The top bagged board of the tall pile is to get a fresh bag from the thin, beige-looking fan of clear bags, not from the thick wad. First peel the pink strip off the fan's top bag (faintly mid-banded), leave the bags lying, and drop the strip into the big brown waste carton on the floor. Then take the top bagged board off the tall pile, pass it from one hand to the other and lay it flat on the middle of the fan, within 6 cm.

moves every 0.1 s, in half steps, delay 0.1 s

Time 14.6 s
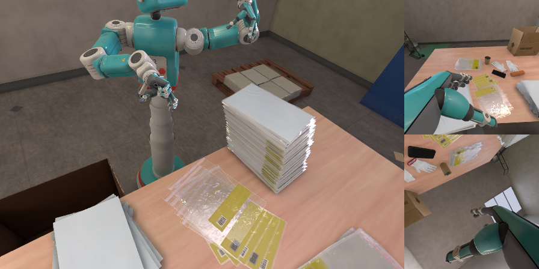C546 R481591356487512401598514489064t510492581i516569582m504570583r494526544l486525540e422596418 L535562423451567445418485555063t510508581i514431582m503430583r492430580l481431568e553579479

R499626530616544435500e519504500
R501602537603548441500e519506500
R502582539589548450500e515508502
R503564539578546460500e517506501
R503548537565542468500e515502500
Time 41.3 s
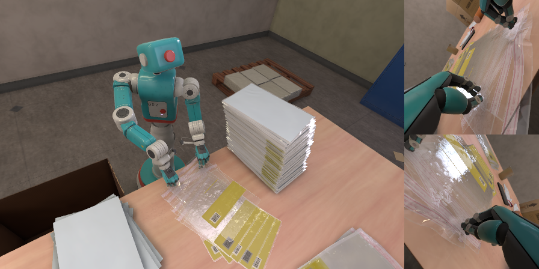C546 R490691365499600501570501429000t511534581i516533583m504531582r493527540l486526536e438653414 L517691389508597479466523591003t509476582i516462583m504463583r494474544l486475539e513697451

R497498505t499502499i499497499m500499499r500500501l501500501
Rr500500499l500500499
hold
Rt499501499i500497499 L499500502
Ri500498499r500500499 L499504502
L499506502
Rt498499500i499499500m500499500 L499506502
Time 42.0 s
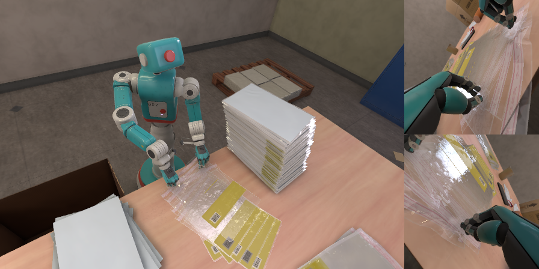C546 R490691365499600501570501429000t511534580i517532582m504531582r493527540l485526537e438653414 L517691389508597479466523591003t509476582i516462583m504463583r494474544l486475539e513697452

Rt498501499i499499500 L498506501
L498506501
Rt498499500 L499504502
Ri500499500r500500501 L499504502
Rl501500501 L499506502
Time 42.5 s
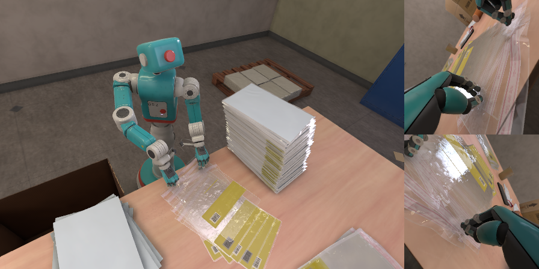C546 R490691365499600501570501429000t511533580i517532583m504530582r493527540l485526537e438653414 L517693389508597479466523591003t509476582i516462583m504463583r494474544l486475539e513698453

L499506502
L499506502
L499506502
L498508501t501502501
L498498501t501504502
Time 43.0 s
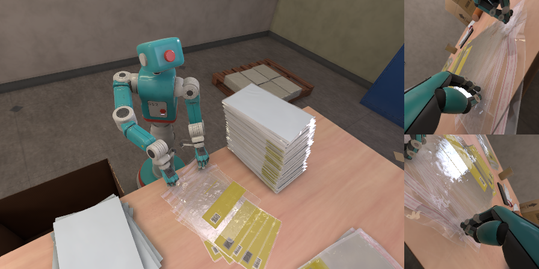C546 R490691365499600501570501429000t511533580i517532583m504530582r493527541l486526538e438653414 L517694389508597479466523591000t510472580i516462583m504463583r494474544l486475539e513698454

Rr500500501 Lt501506503
Rm500501500 Lt501506502
hold
L499500502t500506501
Rt497499499 Lt500506502
Lt500507502
Rt498500499m500499500r500500499
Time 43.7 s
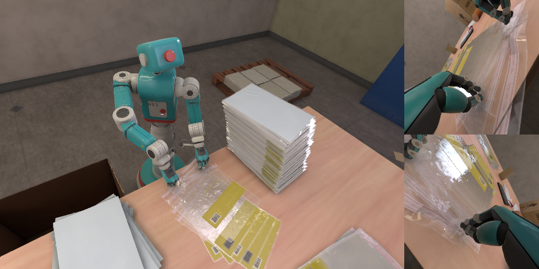C546 R490691365499600501570501429000t510533580i517532583m504530582r493527542l486526538e438653414 L517694389508597479466523591002t510474582i516462583m504463583r494474544l486475539e513698454

Rt498501500l500500499 Lt500507501
R497496505r500500498 Lt500507501
R497490505 Lt500507501
R497484503l500501499 Lt500507501
R497482503t497500499
R497486505l500500501
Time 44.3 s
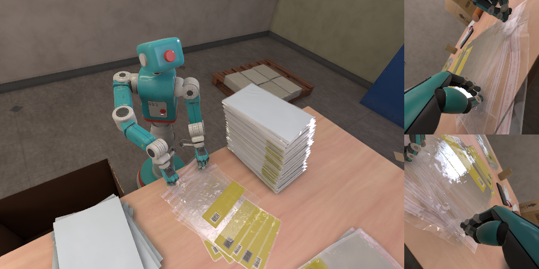C546 R490689365499600501570501429000t510533580i517532583m503530582r493527540l486526536e438652413 L517694389508597479466523591003t510476582i516462583m504463583r494474544l486475539e513698454

R497492505r500500501
Rt498501500l501500500
Rr500501500
Rt497501499r500500499l500500499
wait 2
Lt500506502
R495500506t497498500i501501500m500503500r500500501l501500501
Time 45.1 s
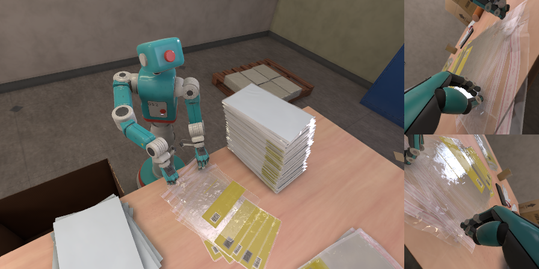C546 R490688365499600501570501429000t510533580i517532583m503530582r493527540l486526536e438651413 L517694389508597479466523591004t510476582i516462583m504463583r494474544l486475539e513698454

R495502506t497492501i501505501m500507501r500500503l501499502
R494502506499498498500t497488501i501508501m500510501
R494504508t497487501i501510502m500511502r500500503l500500501
R494504508498496501500i500509501l500500501
R494504506t500494500i501509500m500505500r500500501
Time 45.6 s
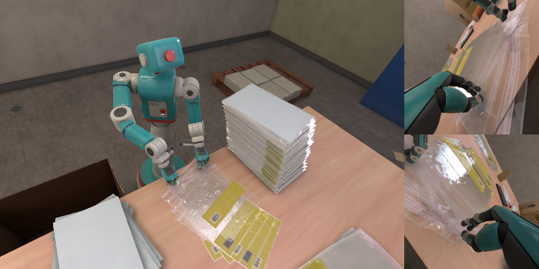C546 R489689366500600501571501430007t508522580i517537584m503540583r493527543l486526538e436652413 L517694389508597479466523591003t510475582i516462583m504463583r494474544l486475539e513698454

R494504506499498498500t501496501i500507499m501504500l500500501 Lt500507501
R494506506499498498500
R495508506i499503499 Lt499507501
R497510505i499501500m500501500
R497512505i499500500
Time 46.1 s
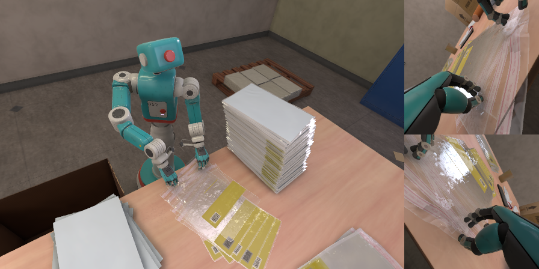C546 R488691366500600500572500431018t509517581i517545583m504544583r494527544l486526539e434653413 L517694389508597479466523591004t510476582i516462583m504463583r494474544l486475539e513698454

R497512505t501500501
R497510505
R497508503
hold
R499502504
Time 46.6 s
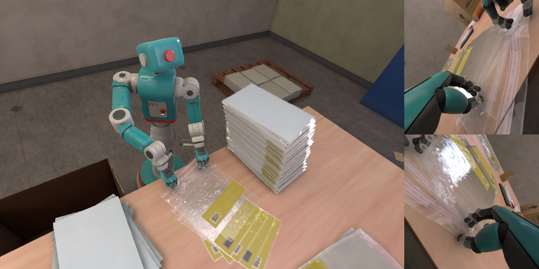C546 R488694367500600500572500431019t509517582i516545583m504545583r493527544l486526539e434655413 L517694389508597479466523591004t510476582i516462583m504463583r494474544l486475539e513698454

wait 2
Lt500506501
Ri499500499
Rt501506500i500494500m500495500
hold
Rt500506500m500495500
Rt500506500i500493500m500495500 Lt500505502
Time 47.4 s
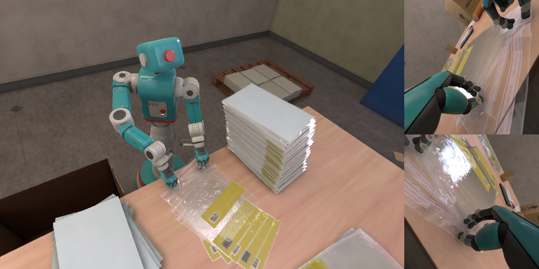C546 R489694367500600500572500431011t510520582i516541583m504541583r493527544l486526539e434655413 L517694389508597479466523591004t510476582i516462583m504463583r494474544l486475539e513698454

Rt500505500i500494500m500495500
Rt500506500i499493499m500495500
Rt500506500i499493498m500495500 Lt500505501
R497498503t500506499m500495500
Rt500506499m500494500
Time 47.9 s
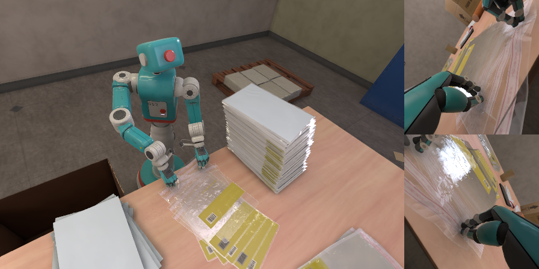C546 R488694367500600500572500431000t510527583i516532583m504534583r493527544l486526539e434655413 L517694389508597479466523591004t510476583i516462583m504463583r494474544l486475539e513698454

Rt501507498m500498499
Rt501510497i498497499m499497498r500500498l500500499
Ri498496499
Rr500500498l500500498 Lt500505500
Rm500497498r500500498
Rl500501499
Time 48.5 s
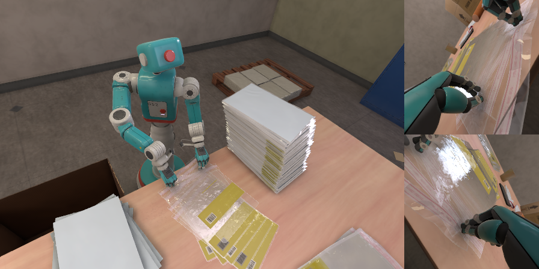C546 R488694367500600500572500431000t510530583i516532583m504532583r494527542l486526538e434655413 L517694389508597479466523591004t510476582i516462583m504463583r494474544l486475539e513698454

hold
hold
Lt500504501
Lt501503501
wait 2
Lt500502502
R497494505
R499488504
R499484502
R499486502 Lt501503500
R499488502
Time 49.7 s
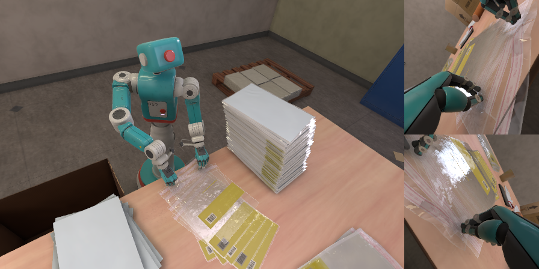C546 R488692367500600500572500431000t510530583i516532583m504533583r494527541l486526537e434654413 L517694389508597479466523591003t510475583i516462583m504463583r494474544l486475539e513698454

Rt500500499i499500500m500499500r500500501 Lt501504500
R497494505l501500501
Rt500501499r500500502l501499502 Lt500504501
Rt500506498i499497499m500497498l500499501
R497500503r500501500
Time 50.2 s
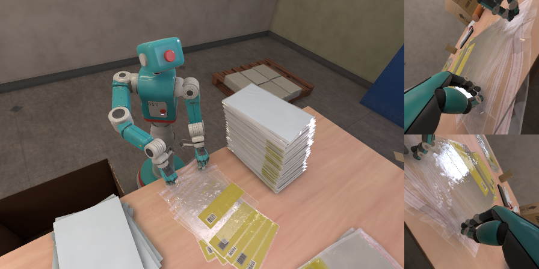C546 R489690367500600500572500431000t510528582i516533583m504533583r494527542l486526538e434653413 L517694389508597479466523591003t510475582i516462583m504463583r494474544l486475539e513698454

Rr500500499l500500499
Rr500500499
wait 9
Lt499504501
hold
hold
Rt501505498m499498499
hold
hold
R499498504499504498500t501506498i499497499r500500499l500501499
R499498504499510498500
R498498507499518498500t501503499i500499499m500499499r499500500l501500500
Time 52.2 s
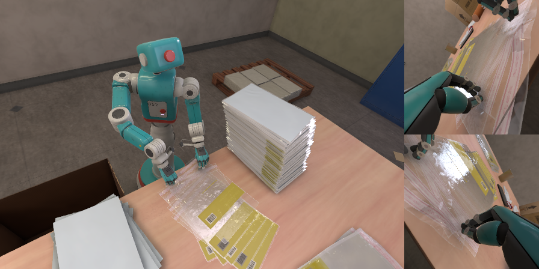C546 R489691367500600500572500430000t510529582i516532583m504533583r494527541l486526537e434653413 L517694389508597479466523591003t510475582i516462583m504463583r494474544l486475539e513698454

R498498507499524496500t500497500i500503500m500504500r500500501l500500501
R500498506498532494500t500493500i501507500m501507500
R500498508498536494500t500495500i500506500m501506500r500500501l500500501
R501498510498538494500t500494500i500510500m500506500r500500501l500500501 Lt500504501
R500498508498540494500t500495500i500506500m500504500r500500501
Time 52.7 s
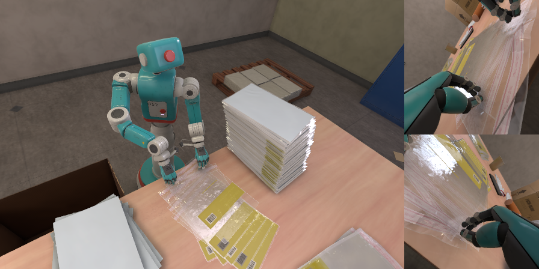C546 R489690368504600499553497415004t510524582i516536583m504538583r494527542l486526538e433653413 L517694389508597479466523591003t510475582i516462583m504463583r494474544l486475539e513698454

R500498508500540494500t500496500i500505500m500504500r500500501l500500501e511494501
R500498508500538494500t500495500i500504500m500504500r500500501
R499498509498538494500i500503500
R499498509498540494500t500496500i500504500m500504500
R500498508498540492500i500502500
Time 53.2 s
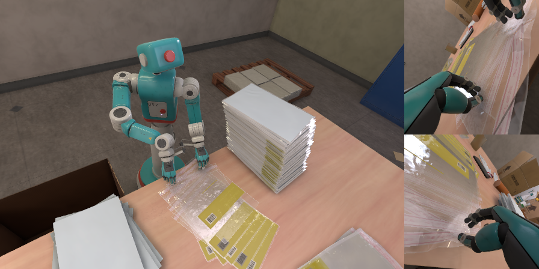C546 R489690369508600496520494402018t509517582i516545583m504544583r494527543l486526539e435652413 L517694389508597479466523591003t510475582i516462583m504463583r494474544l486475539e513698454

R500498508500538492500t500496500i500503500m500504500
R500498508500538494500
R500498508498538494500t500496500i500504500m500504500
R500498508498538494500
R500498508498538494500t501497500i500503500m500503500
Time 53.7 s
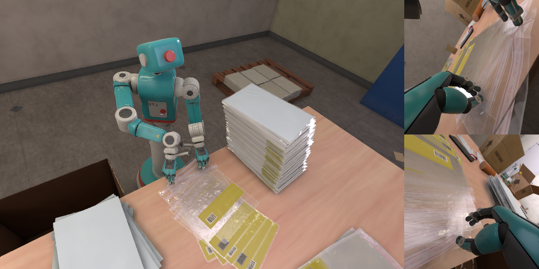C546 R490690370511599491485493401027t509513582i516549583m504549583r494527543l486526539e440653414 L517694389508597479466523591003t510475582i516462583m504463583r494474544l486475539e513698454

R499498509498536494500
R498498507501530496500t500498500i500502500
R497498505501522498500m500501500
R499498504499514498500t500499500
hold
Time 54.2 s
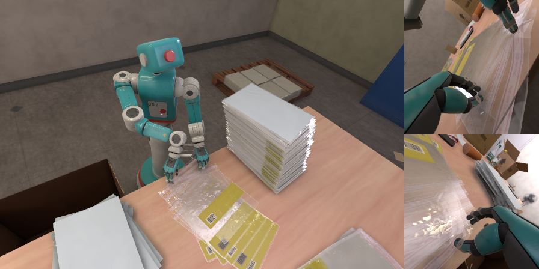C546 R491690371512598488457494410034t510509582i516553583m504553583r494527543l486526539e446654416 L517694389508597479466523591003t510475582i516462583m504463583r494474544l486475539e513698454

hold
hold
R497500503
R497504503 Lt499505502
R497508503
R499510502 Lt499505501
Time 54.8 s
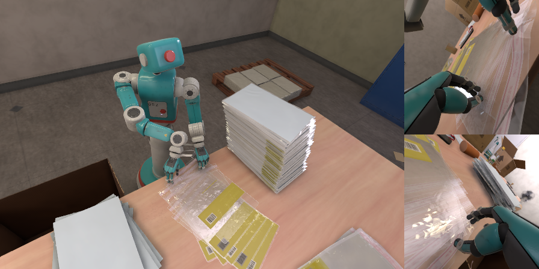C546 R491691372513598487454494411034t510509582i516553583m504553583r494527543l486526539e447654417 L517694389508597479466523591003t510475582i516462583m504463583r494474544l486475539e513698454

R499512502
R499512502
R497508503
R497504503
hold
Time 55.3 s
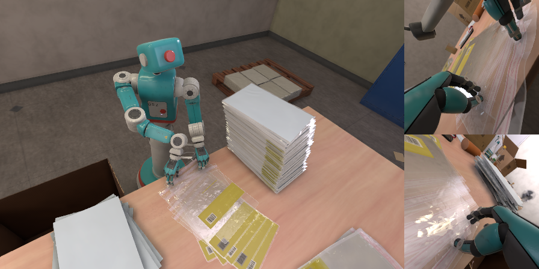C546 R491694372512598487454494411034t510509582i516553583m504553583r494527543l486526539e447656417 L517694389508597479466523591003t510475582i516462583m504463583r494474544l486475539e513698453

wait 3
R498500501
R498502501
hold
hold
R497502505t500504500i500498500m500498500
R500502506t500505500i500497500r500500499l501500499
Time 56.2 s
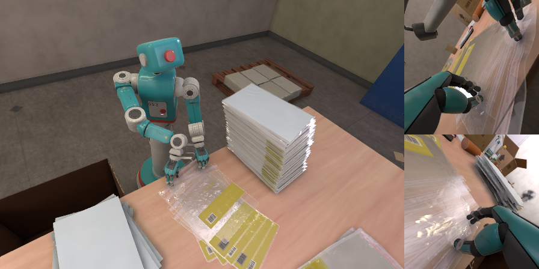C546 R491694371513598487454494411035t510509582i516553583m504553583r494527543l486526539e447656417 L517694389508597479466523591003t510475582i516462583m504463583r494474544l486475539e513698453

R500502506t500505500m500497500r500500498
R500502506t500505500i500497500l500500498
R500502506m500497500r500500498 Lt500505501
R500502506t500504499i500497499
R500502506t500504499m500497499
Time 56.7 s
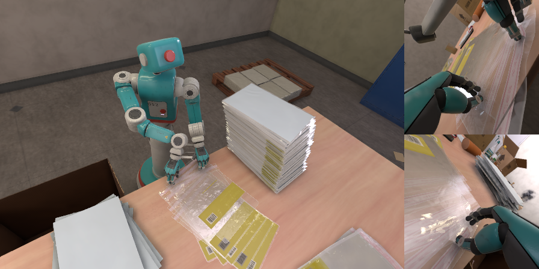C546 R491694372513598487454494411026t510514582i516549583m504550583r494527541l486526537e448656417 L517694389508597479466523591003t510475582i516462583m504463583r494474544l486475539e513698453

R500502508i500498500
hold
R498500507m500499500
Rt500501500i500499499m500499500
R499500504
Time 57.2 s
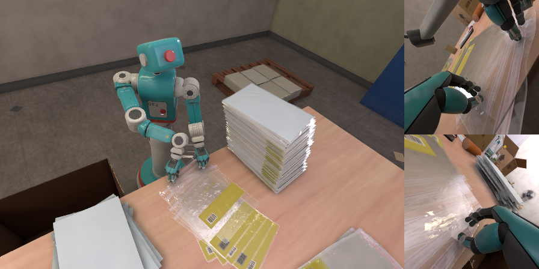C546 R492694373513598487454494411019t511518581i516546583m504547582r494527541l486526537e447656418 L517694389508597479466523591003t510476582i516462583m504463583r494474544l486475539e513698453

Ri500499500m500499500
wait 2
Rt499500500m500499500
Rt500501500i500499500
R497500505t500502500m500498500
R500500506
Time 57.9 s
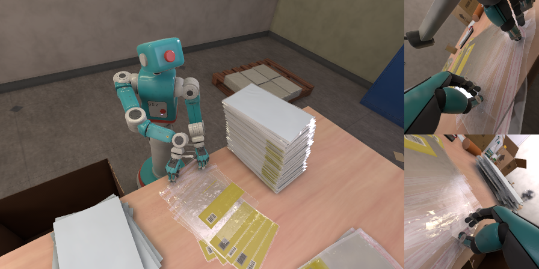C546 R492694374513598487454494411016t511519581i516545582m504545582r494527541l486526537e448656418 L517694389508597479466523591003t510476582i516462583m504463583r494474544l486475539e513698453

R500500508i500499500l500500499
Rm500499500
R500498506t500501500
R500498506i500499499m500499500 Lt499504501
R500498508
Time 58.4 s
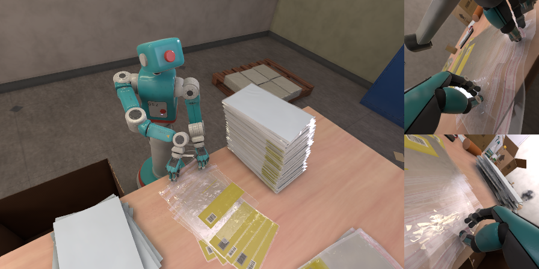C546 R493694375512598487454494411012t511522581i516544582m504544582r494527541l486526536e448657418 L517694389508597479466523591003t510476582i516462583m504463583r494474544l486475539e513698453

Ri500499500m500499500
R500498506
R500498506 Lt500504501
Rt499501500i500499500m500499500
hold
